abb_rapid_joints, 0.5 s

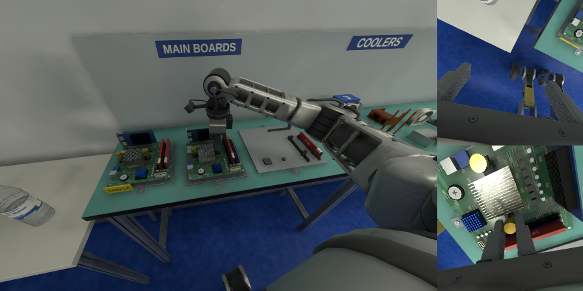R joints 70 39 -65 98 -104 104 167, 464 -177 65, 0 1 -100, 92 -39 0, 16. L joints 111 65 -85 101 104 -111 39, 403 330 234, 0 0 -100, 0 -100 0, 110. Torso joints 385. Base. Camera 117 -33 407, 68 -29 -68, -39 -92 0
T_ROB_R: MoveAbsJ [70.3,38.6,-64.6,97.7,-103.8,104.0,166.9], vmax, fine, tool0;
T_ROB_R: g_MoveTo 16.2;
T_ROB_L: MoveAbsJ [110.8,64.9,-85.2,101.0,103.9,-111.3,39.1], vmax, fine, tool0;
T_ROB_L: g_MoveTo 110.0;
Set_torso [385.5];
Set_base [0.0,0.0,0.0];

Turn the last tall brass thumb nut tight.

T_ROB_R: MoveAbsJ [72.7,39.3,-67.8,97.4,-101.8,102.2,114.2], vmax, fine, tool0;
T_ROB_R: g_MoveTo 31.2;
Set_base [-0.2,0.0,0.0];
